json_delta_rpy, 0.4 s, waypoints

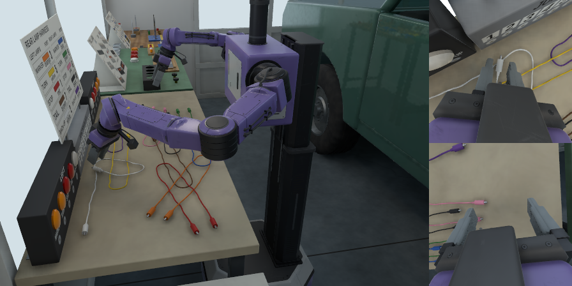R 400 -410 120, 42 0 -91, 0 -100 0, 94. L 614 167 59, 41 -30 -86, -59 -81 0, 28. Base. Camera 423 1214 626, -16 -87 -46, -98 18 0

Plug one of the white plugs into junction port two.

{"right": {"position": {"x": -0.1, "y": 0.2, "z": 0.1}}, "left": {"position": {"x": -4.7, "y": -1.8, "z": -37.5}, "rotation": {"roll": -3.1, "pitch": -4.5, "yaw": -0.9}, "grip": 0.25}}
